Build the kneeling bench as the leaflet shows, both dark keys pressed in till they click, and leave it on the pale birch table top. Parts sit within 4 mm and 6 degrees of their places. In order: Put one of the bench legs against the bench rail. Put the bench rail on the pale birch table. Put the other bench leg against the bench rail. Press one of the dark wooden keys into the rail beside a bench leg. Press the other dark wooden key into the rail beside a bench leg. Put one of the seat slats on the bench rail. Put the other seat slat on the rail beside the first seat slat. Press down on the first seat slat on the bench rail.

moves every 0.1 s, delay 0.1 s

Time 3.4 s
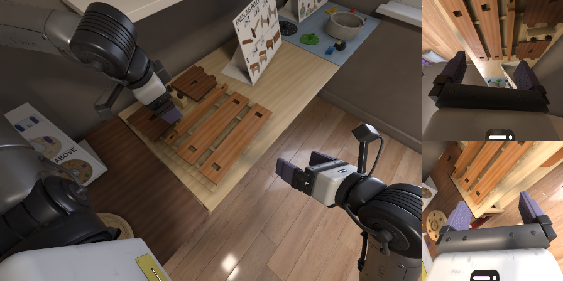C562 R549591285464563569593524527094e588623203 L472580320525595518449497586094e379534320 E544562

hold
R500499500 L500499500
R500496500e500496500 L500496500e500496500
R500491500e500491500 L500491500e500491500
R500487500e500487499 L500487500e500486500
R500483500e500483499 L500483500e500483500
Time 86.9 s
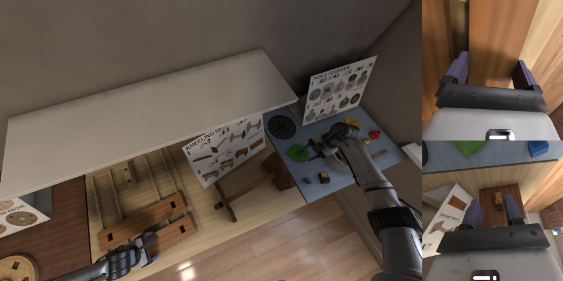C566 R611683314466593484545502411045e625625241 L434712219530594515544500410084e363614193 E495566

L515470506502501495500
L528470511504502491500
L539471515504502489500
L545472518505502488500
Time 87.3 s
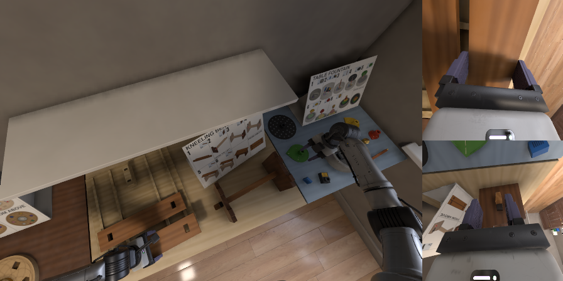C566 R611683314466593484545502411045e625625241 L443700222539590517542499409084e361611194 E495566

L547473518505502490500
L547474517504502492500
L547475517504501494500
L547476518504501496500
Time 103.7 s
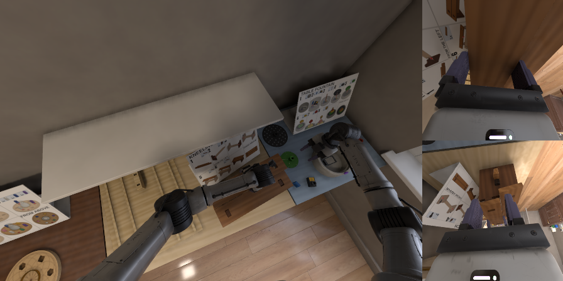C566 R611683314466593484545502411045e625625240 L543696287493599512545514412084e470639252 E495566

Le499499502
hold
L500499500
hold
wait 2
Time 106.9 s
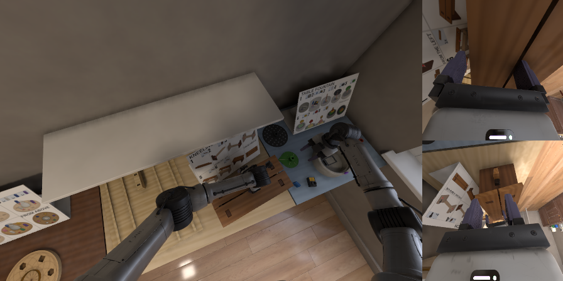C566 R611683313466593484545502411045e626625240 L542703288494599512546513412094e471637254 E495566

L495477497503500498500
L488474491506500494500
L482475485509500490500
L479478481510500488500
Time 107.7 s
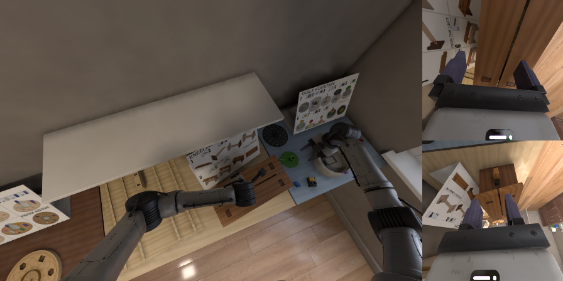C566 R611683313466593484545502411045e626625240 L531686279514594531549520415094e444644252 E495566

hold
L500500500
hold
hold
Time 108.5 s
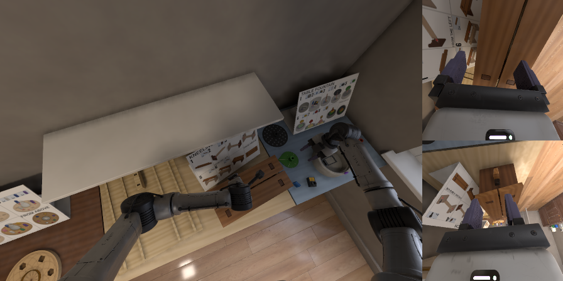C566 R611683313466593484545502411045e626625240 L530685277516593532550521416094e442644251 E495566

hold
hold
hold
hold
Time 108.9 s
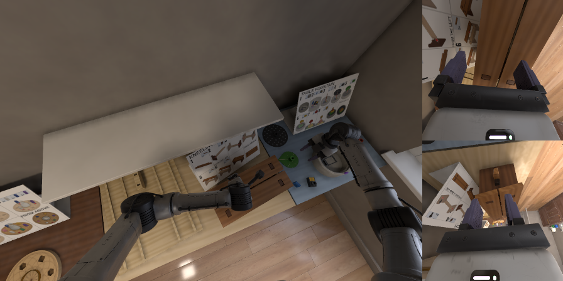C566 R611683313466593484545502411045e626625240 L530685277516593532550521416094e442644251 E495566

done
